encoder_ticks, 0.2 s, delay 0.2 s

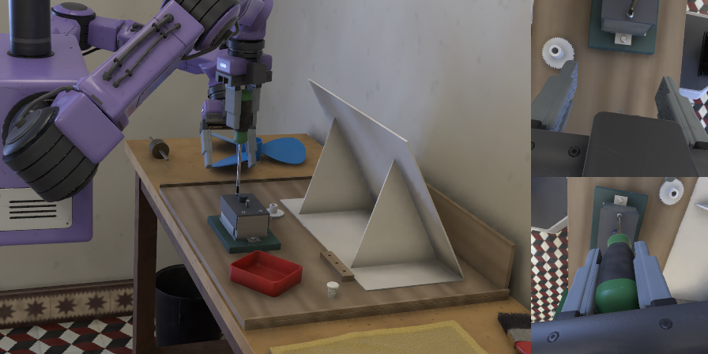R joints 132 -17 64 66 -8 -94 161, 429 160 1048, 1 0 -100, 92 40 0, 30. L joints 120 80 55 116 -34 -77 -44, 434 245 938, -1 -58 -82, -100 1 0, 78. Torso joints 710. Base. Camera 29 -1315 1486, 28 90 -34, 96 -27 7
3553,1859,2771,2795,1957,974,3883,30,3411,2953,2674,3363,1661,1170,1552,78,710,0,0,2048

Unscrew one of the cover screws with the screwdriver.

3448,1903,2892,2805,1821,904,3430,0,3412,2953,2674,3362,1662,1169,1552,78,710,0,0,2048
